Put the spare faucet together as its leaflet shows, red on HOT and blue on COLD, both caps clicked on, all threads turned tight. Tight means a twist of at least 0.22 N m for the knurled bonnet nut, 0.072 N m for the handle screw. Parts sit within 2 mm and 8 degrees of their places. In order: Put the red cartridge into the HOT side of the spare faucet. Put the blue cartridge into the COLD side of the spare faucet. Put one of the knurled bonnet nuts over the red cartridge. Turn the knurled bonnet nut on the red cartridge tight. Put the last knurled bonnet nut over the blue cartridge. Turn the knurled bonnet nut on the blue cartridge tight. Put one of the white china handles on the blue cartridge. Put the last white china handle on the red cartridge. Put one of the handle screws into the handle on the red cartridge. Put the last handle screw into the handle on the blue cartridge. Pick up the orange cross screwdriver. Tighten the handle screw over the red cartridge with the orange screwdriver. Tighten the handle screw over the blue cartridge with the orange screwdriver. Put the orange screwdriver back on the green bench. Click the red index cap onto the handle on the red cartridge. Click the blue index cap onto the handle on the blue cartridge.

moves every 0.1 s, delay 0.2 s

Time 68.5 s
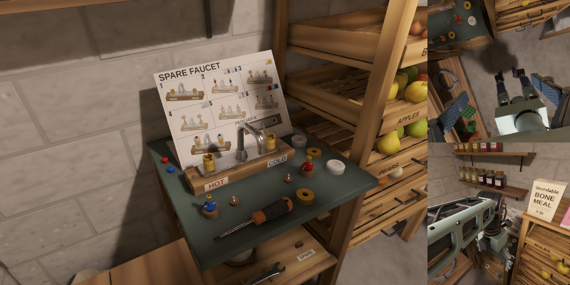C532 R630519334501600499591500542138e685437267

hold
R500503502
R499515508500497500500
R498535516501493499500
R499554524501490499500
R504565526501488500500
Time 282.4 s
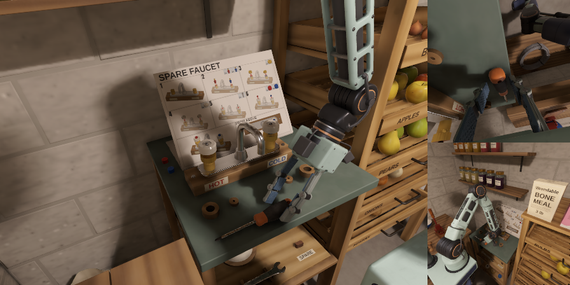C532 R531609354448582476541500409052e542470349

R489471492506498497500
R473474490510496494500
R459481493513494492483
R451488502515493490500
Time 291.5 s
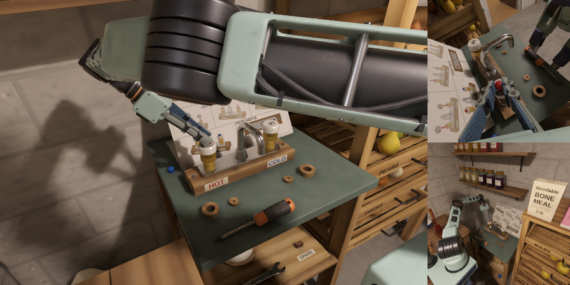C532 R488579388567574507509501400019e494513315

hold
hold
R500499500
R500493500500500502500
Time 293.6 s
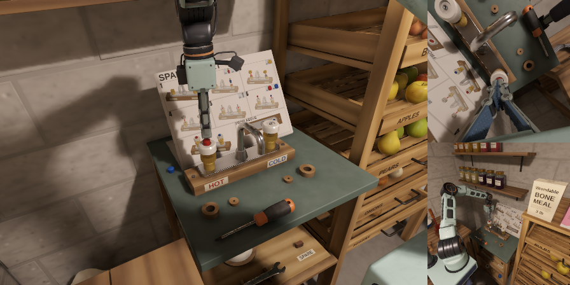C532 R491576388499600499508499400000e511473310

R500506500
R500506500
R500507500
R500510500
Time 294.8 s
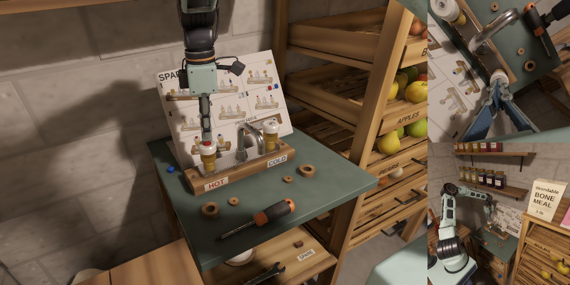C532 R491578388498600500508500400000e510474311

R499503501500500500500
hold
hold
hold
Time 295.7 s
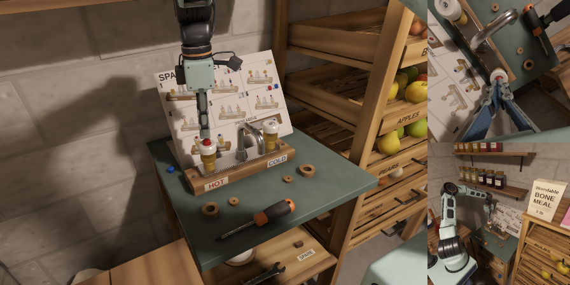C532 R489575388499600499510499400006e511472310

R453526508501489499500
R462535513501488500500e484537519
R469541517500488501500e487541524
R480545521500489501500
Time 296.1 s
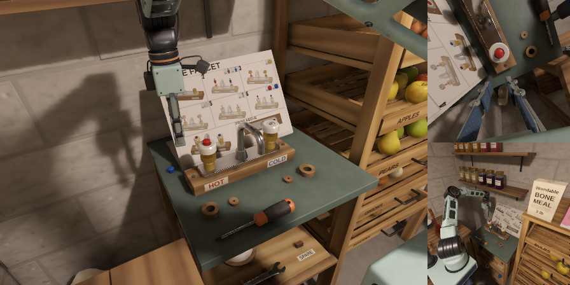C532 R470579390501600499524499403035e505482314

R490545522501491501500
R497536516501494501500
R501525510
R501512504
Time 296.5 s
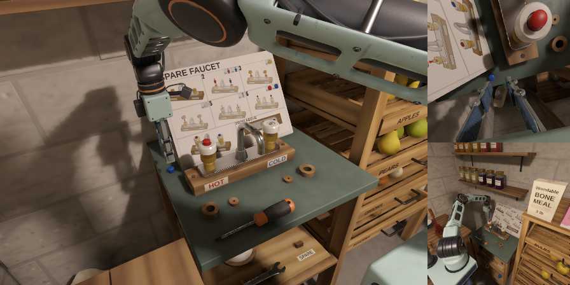C532 R461598398502600499540499408035e501500325

hold
hold
hold
R498506503500500501500
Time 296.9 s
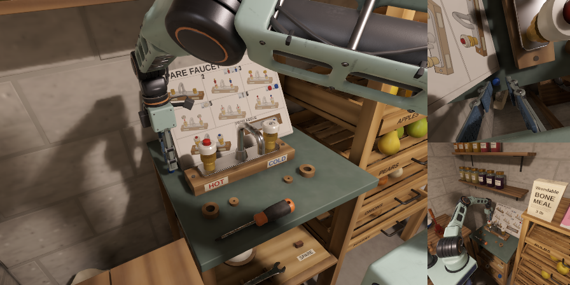C532 R461605400501600500542499409035e501505328

R496512505
R497514504
R498511501
R499506500
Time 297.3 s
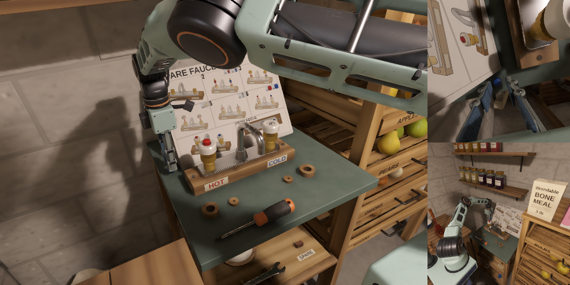C532 R460607401500600500542500409035e501507330

R500503501
hold
R500501500
R500501500501500500465
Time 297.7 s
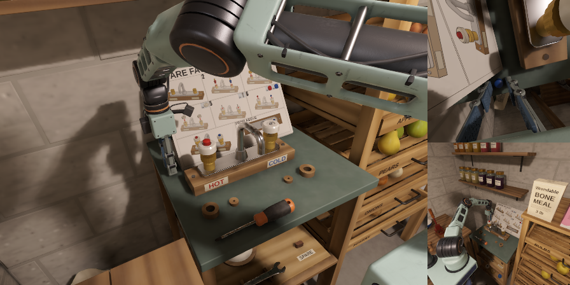C532 R459611402500600500542500409035e501509331

hold
hold
hold
hold
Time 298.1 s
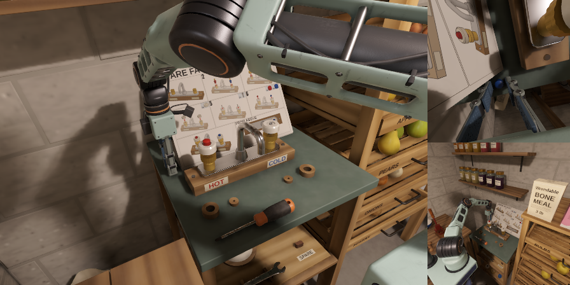C532 R459611402500600501542501409029e501509330

hold
hold
hold
R502485498
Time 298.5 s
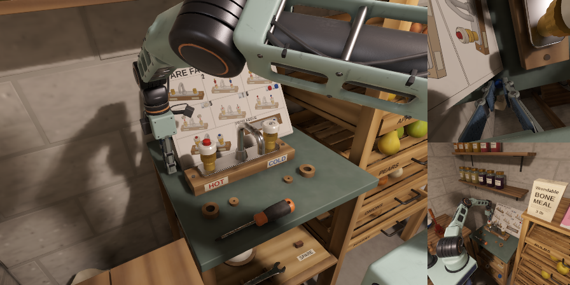C532 R459611402500600501542501409018e501509330

R504470495500499500500
R510458490e502468484
R516455487499499500500e504463480
R521454487499498500500e508461479
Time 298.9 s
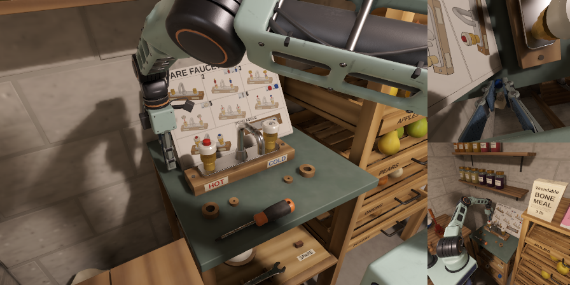C532 R460605401499600501542501409018e501504328

R526455487
R530458488500499499500
R534459490500498499500
R536462492
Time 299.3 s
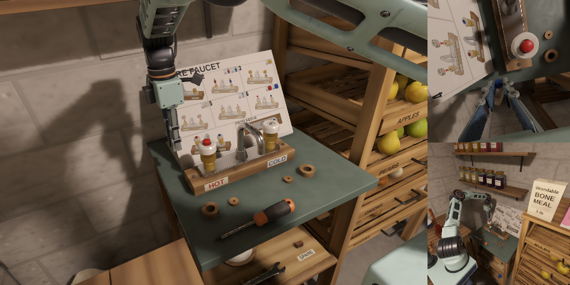C532 R469585395498600500544501410018e505486319

R538465494499498498500
R541468495
R544470497499498499500
R547473500e522476493
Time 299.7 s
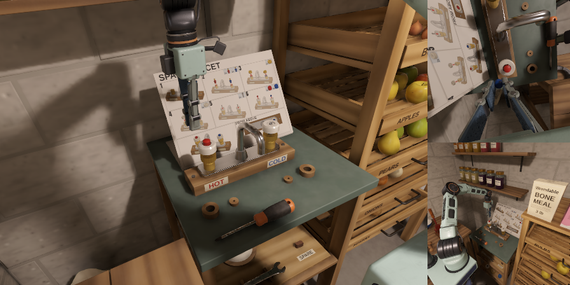C532 R485568392499600501547501412018e514470312

R548477502500498499500e520480495
R548482505
R551487509500498499500
R551495513
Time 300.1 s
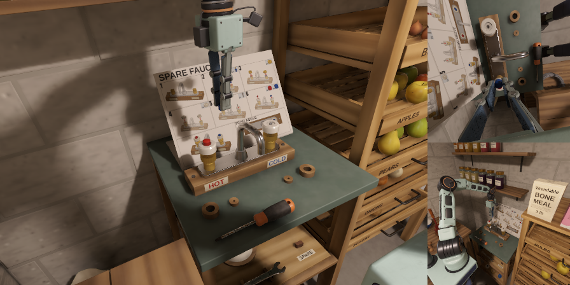C532 R504556391499600500549501413018e524459309

R549503516500499499500
R544514521500499499500
R537524525500498499500e499512529
R526533526e493519531
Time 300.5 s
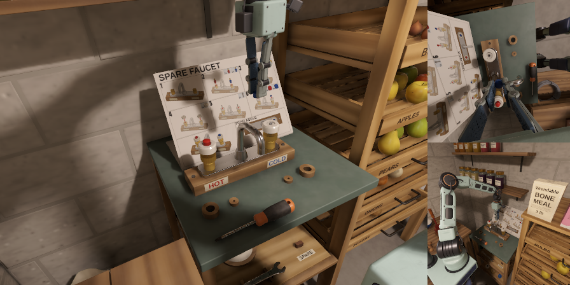C532 R526553397499600500551501414018e532454314

R515537524e492521531
R506532517e493517522
R501523508e495511512
R499511503e497505504
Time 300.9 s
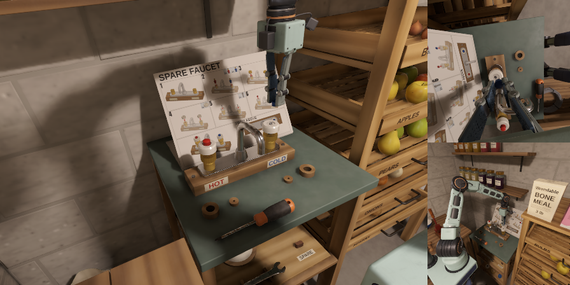C532 R538567408500600499553499415018e530462328

hold
hold
hold
R495504497
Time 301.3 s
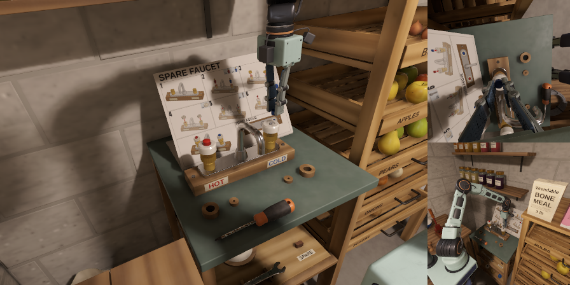C532 R538573410500600500552500415018e529465331

R491509494
R493511495
R497510498
R499508500
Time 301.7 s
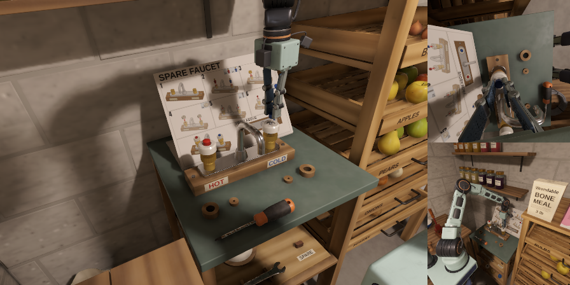C532 R536576408500600500553500415018e528465330

R500504500
hold
R500501500
hold
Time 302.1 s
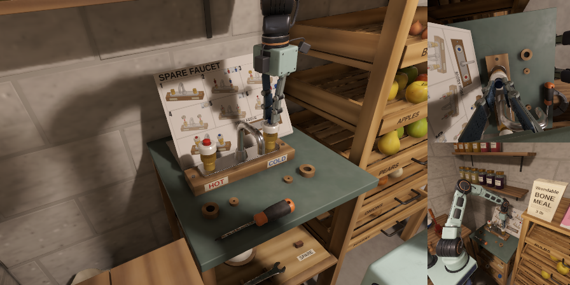C532 R536578408500600500552500415018e527466331

hold
hold
R500502500
R499504500
R499505500
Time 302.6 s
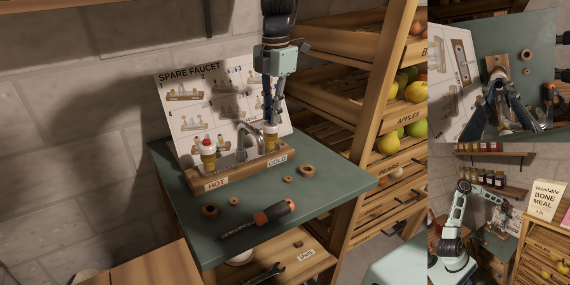C532 R536579408500600500552500415018e527466331

R500505500
R500505500
R500507500
R500509500
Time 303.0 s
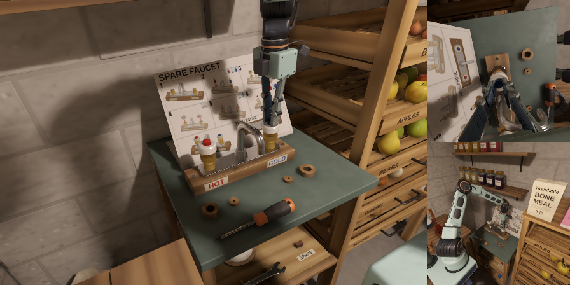C532 R535580408500600500552500415018e527467332

R500511500
R500514500
R500516500
R500517500
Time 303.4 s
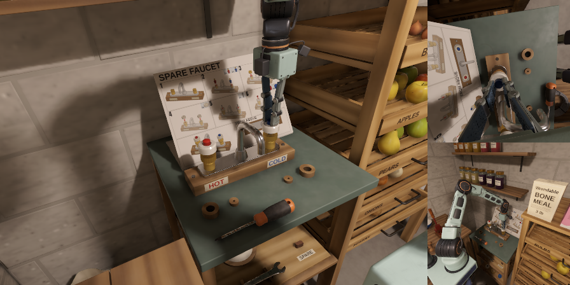C532 R536580408500600501552501415018e527467332

R500519500
R500521500
R499502502
R499502502499500500500
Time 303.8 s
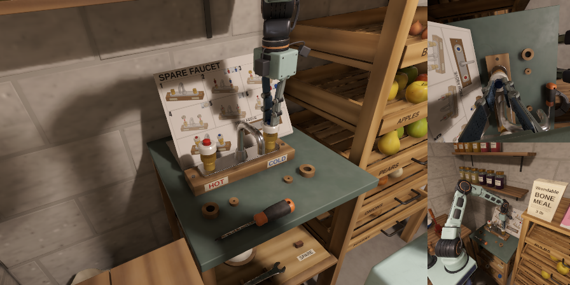C532 R536580408499600501552501415018e527467332

hold
hold
hold
hold
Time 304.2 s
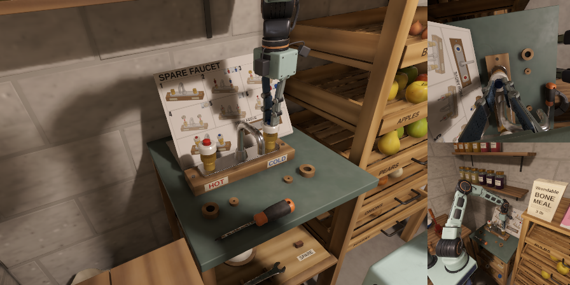C532 R536580408499600500552500415018e527467332

R500500501
hold
hold
hold
R500500500
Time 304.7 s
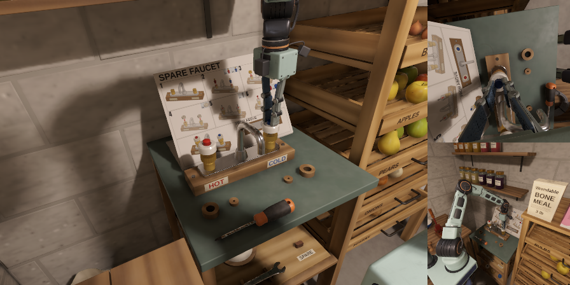C532 R536580408499600500553500415018e527467332

hold
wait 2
R500500500500500500511
hold
hold
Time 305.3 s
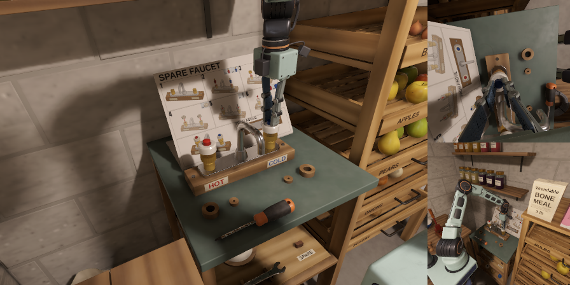C532 R536580408499600500553501415018e527467332

hold
R500498500500500500540
R499486500500498500500
R496473497500495500500
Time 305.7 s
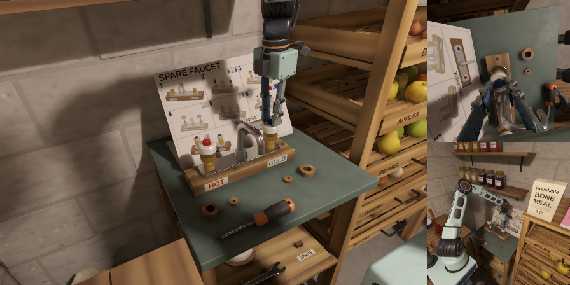C532 R536580408499600500553501415030e527466332

R489463488500490500500
R482458479500486499500
R481457475500485499500
R483461478500486500500
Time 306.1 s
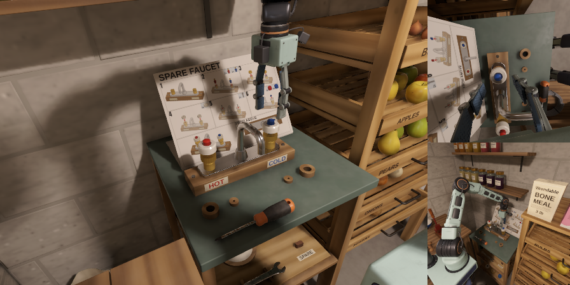C532 R533570406499600501559501420070e530461326

R488475484499490500500
R493492490499495499500e500497491
R495500496
hold
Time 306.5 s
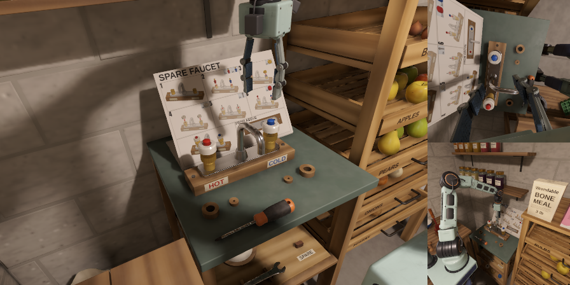C532 R526554397500600501574501433070e536452314

hold
hold
hold
hold
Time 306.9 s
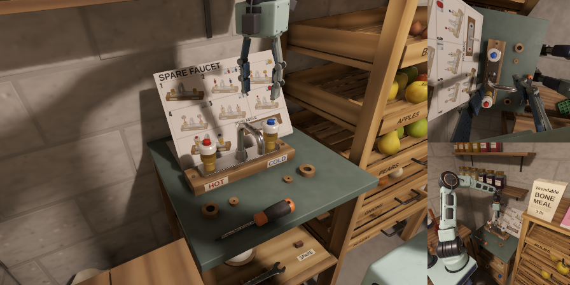C532 R525553396500600501575500434070e536452313

hold
hold
hold
hold
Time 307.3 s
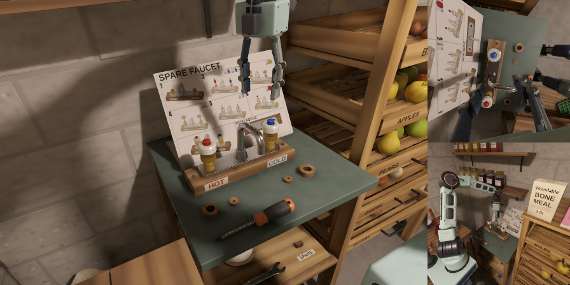C532 R525554396500600500575500434070e535452313

hold
hold
hold
hold
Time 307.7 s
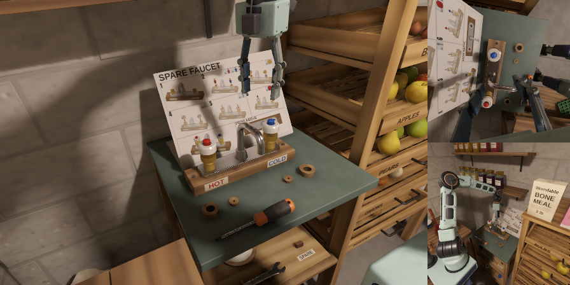C532 R525554396500600500575500434070e535452313

done
